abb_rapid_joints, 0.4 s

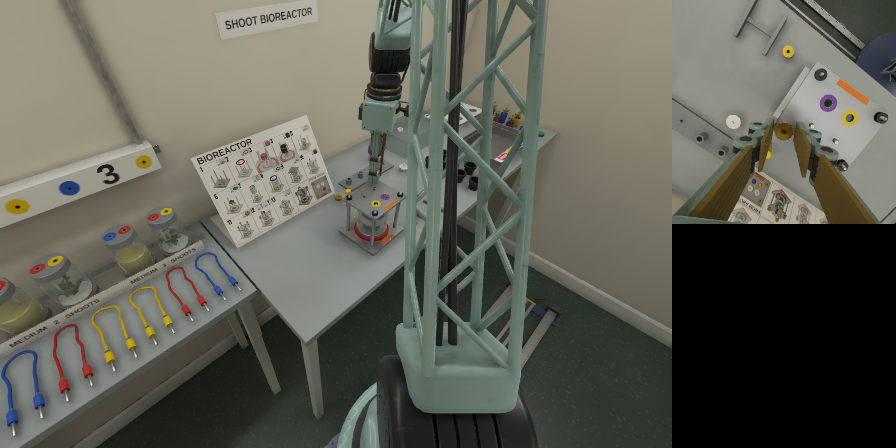R joints 42 31 110 0 39 -71, 556 -474 188, 0 0 -100, -49 87 0, 33. Torso joints 154. Base. Camera 41 155 738, 54 -48 -69, -67 -74 0
MoveAbsJ [42.0,31.4,109.6,0.0,39.0,-71.1], vmax, fine, tool0;
g_MoveTo 33.1;
Set_torso [154.5];
Set_base [0.0,0.0,0.0];

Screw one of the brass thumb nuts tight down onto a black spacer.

MoveAbsJ [42.0,31.4,109.6,0.0,39.0,-109.4], vmax, fine, tool0;
Set_base [0.0,0.1,0.0];
